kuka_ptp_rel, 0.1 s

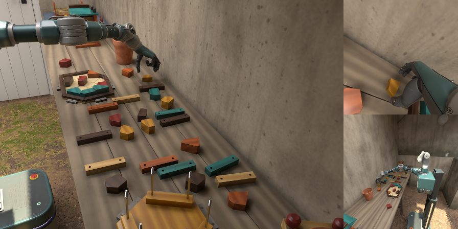R joints 94 21 -110 59 70 -53 60, 757 -106 62, 0 0 -100, 99 -17 0, 69, tips 15 4 125, 24 88 126, 6 88 126, -10 40 66, -21 39 60. Torso joints 665. Base. Camera 204 -1328 625, 43 73 -52, 88 -48 5

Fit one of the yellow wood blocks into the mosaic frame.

PTP_REL {A1 -0.87, A2 -0.28, A3 -0.01, A4 -0.67, A5 -0.48, A6 0.63, A7 0.11}
GRIP(60.7)
SET_middle({middle_x 0.0, middle_y -1.0, middle_z 0.0})
